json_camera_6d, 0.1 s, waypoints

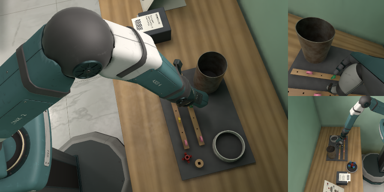R 152 10 901, -21 8 98, 95 25 18, 17, tips 15 24 124, 15 69 125, 6 43 74. Base. Camera 945, -8 -36 -93
{"arm": {"position": [0.152, 0.010, 0.901], "rotation": [0.228, -0.966, 0.123, 0.951, 0.248, 0.184], "gripper": 0.017, "thumb": [0.015, 0.024, 0.124], "index": [0.015, 0.069, 0.125], "middle": [0.006, 0.043, 0.074]}, "base": [0.000, 0.000, 0.000]}

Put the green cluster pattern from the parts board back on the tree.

{"arm": {"position": [0.162, 0.019, 0.904], "rotation": [0.420, -0.908, 0.012, 0.897, 0.417, 0.150], "gripper": 0.017, "thumb": [0.015, 0.024, 0.124], "index": [0.015, 0.069, 0.125], "middle": [0.006, 0.043, 0.075]}, "base": [0.000, 0.000, 0.001]}
